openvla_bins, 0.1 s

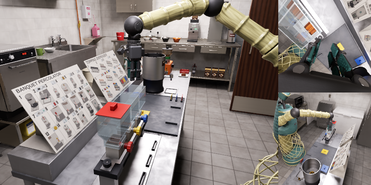R -26 -84 935, -1 93 37, -31 -36 88, 34. Base. Camera 614, 0 -93 -38

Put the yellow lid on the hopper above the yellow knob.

131 129 147 128 140 133 78 128 128 128
